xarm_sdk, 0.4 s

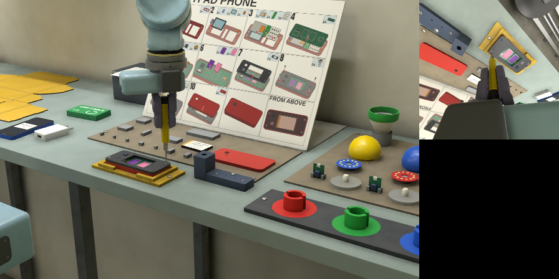R 437 -171 97, -1 0 -100, -78 63 1, 12. Base. Camera -332 -830 421, 76 56 -34, 59 -81 -2
arm.set_servo_cartesian([437.0, -170.9, 97.4, 179.3, -0.3, -129.0])
arm.set_gripper_position(138)
base.move(0.0, 0.0, 0.0)

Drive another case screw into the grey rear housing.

arm.set_servo_cartesian([434.6, -172.8, 100.9, 179.7, -0.5, -165.1])
arm.set_gripper_position(0)
